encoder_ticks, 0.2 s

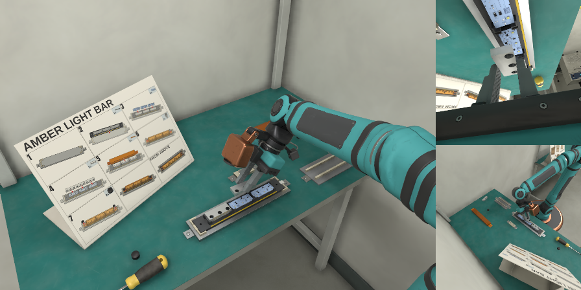R joints 23 -12 124 35 78 -114, 496 -46 78, 10 57 -82, -99 16 -1, 25. Camera 26 399 732, 62 -47 -63, -61 -79 -1
2305,1913,3464,2445,2940,750,25

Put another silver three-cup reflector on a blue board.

2288,1918,3483,2440,2943,713,0
